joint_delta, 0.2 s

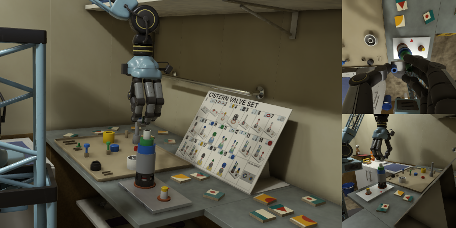R joints -2 28 -89 123 30 60 72, 200 -452 229, -4 -1 -100, -100 -8 4, 50, tips 0 -30 174, 30 19 175, 0 43 179, -30 19 175. Torso joints 499. Base. Camera -818 -86 447, 89 -41 -19, -40 -91 6

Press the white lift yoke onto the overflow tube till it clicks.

R478482476522475484474485t500517496i500499500m500470493r500499500 B500500500
